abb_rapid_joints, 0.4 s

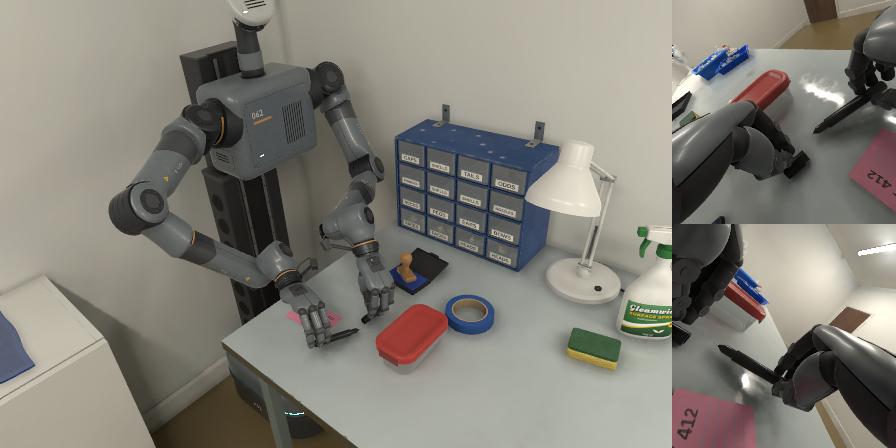R joints 53 72 -112 117 -25 -78 134, 504 -271 35, 46 -19 -87, 84 -23 50, 8, tips 17 33 123, 24 58 125, 6 59 124, -13 53 121. L joints 29 7 -56 88 2 -66 53, 534 -128 32, -1 -13 -99, -95 30 -3, 0, tips 17 -43 122, 24 -53 125, 6 -50 124, -13 -40 66. Torso joints 633. Camera 1167 -799 850, -63 58 -52, 72 69 -10
T_ROB_R: MoveAbsJ [52.5,71.8,-111.6,116.8,-24.8,-77.8,133.5], vmax, fine, tool0;
T_ROB_R: g_MoveTo 8.4;
T_ROB_R: Set_thumb [16.7,33.4,122.9];
T_ROB_R: Set_index [24.5,57.8,124.7];
T_ROB_R: Set_middle [5.6,58.8,124.3];
T_ROB_R: Set_ring [-13.1,52.7,121.4];
T_ROB_L: MoveAbsJ [29.1,6.6,-56.0,87.8,2.3,-65.9,53.3], vmax, fine, tool0;
T_ROB_L: g_MoveTo 0.0;
T_ROB_L: Set_thumb [16.7,-43.4,121.8];
T_ROB_L: Set_index [24.0,-53.3,124.8];
T_ROB_L: Set_middle [5.6,-50.2,123.6];
T_ROB_L: Set_ring [-13.1,-40.4,65.5];
Set_torso [633.4];

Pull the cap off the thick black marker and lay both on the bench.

T_ROB_R: MoveAbsJ [55.0,76.5,-110.3,112.2,-22.3,-65.5,134.7], vmax, fine, tool0;
T_ROB_R: g_MoveTo 0.0;
T_ROB_R: Set_thumb [24.3,73.7,101.0];
T_ROB_R: Set_index [22.5,32.5,111.5];
T_ROB_R: Set_middle [5.6,42.1,114.9];
T_ROB_R: Set_ring [-12.7,53.4,121.4];
T_ROB_L: MoveAbsJ [29.2,9.8,-60.8,92.0,-4.6,-66.7,62.5], vmax, fine, tool0;
T_ROB_L: g_MoveTo 10.1;
T_ROB_L: Set_thumb [16.8,-32.6,123.4];
T_ROB_L: Set_index [24.4,-61.2,125.5];
T_ROB_L: Set_middle [5.6,-60.4,125.2];
T_ROB_L: Set_ring [-13.1,-40.3,66.6];
